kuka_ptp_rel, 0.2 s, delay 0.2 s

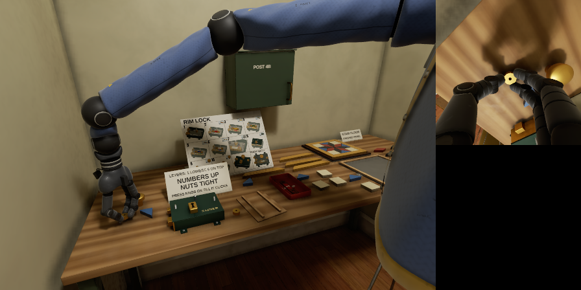R joints 94 -9 -124 65 -60 17 -121, 830 215 31, 0 0 -100, 32 -95 0, 11, tips 0 -18 176, 15 19 178, -15 14 178. Torso joints 724. Base. Camera 160 427 484, 66 -68 -34, -73 -68 -5

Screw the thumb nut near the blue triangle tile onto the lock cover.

PTP_REL {A1 3.98, A2 3.12, A3 0.63, A4 7.46, A5 0.44, A6 -0.10, A7 -4.06}
GRIP(0.0)
SET_thumb({thumb_x 0.0, thumb_y 3.7, thumb_z -1.8})
SET_index({index_x 0.0, index_y -1.6, index_z -1.0})
SET_middle({middle_x 0.0, middle_y -2.5, middle_z -0.9})
